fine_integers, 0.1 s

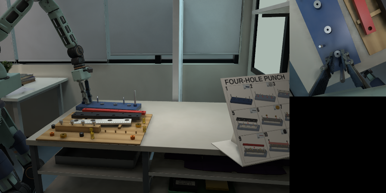R 456 167 50, 19 -9 -98, -43 -90 0, 20. Base. Camera 684 -1317 439, 6 97 -25, 100 -7 -2
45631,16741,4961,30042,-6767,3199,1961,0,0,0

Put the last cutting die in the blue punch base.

45649,16733,4968,30039,-6771,3205,3481,-9,-3,-5
